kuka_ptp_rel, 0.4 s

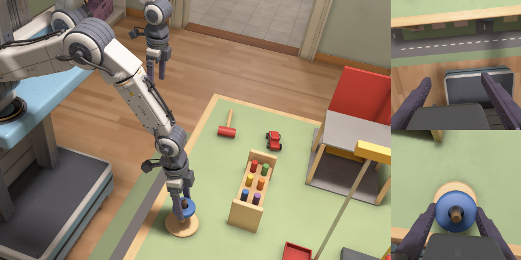R joints -4 54 92 0 23 -1, 809 -150 84, 20 2 -98, 7 -100 0, 60. L joints -5 11 129 0 40 5, 589 156 251, 0 0 -100, 0 -100 0, 80. Torso joints 529. Camera 994 -825 973, -19 73 -65, 94 32 9

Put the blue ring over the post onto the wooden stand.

R: PTP_REL {A1 0.00, A2 4.47, A3 -1.67, A4 0.07, A5 -2.80, A6 -0.07}
R: GRIP(49.9)
